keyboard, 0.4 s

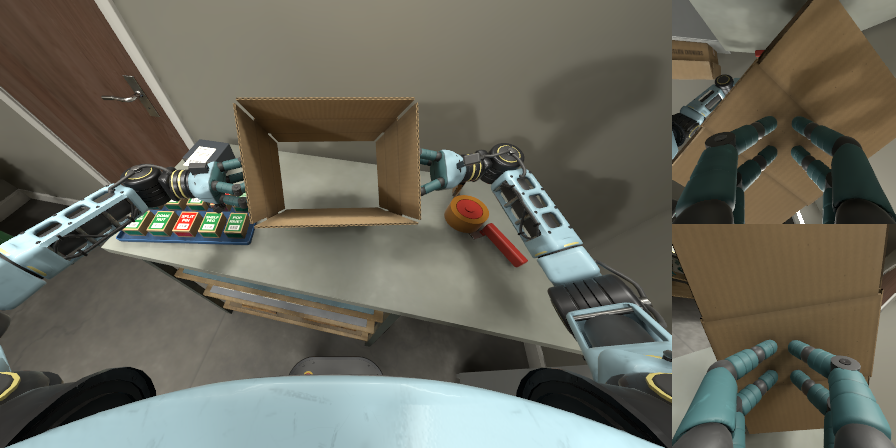R 137 342 366, -99 5 -10, -12 -57 81, 10, tips 19 -14 131, 19 12 130, -19 15 130, -19 -15 131. L -161 342 349, 99 5 11, -11 0 99, 14, tips 19 16 131, 19 -15 131, -19 -15 131, -19 16 132. Base. Head 0 55. Camera 573, 0 82 57, 100 0 0

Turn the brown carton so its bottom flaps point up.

R> r39 z10 index 0 1 0 middle 0 1 1 L> d1 r38 ring 0 0 -1
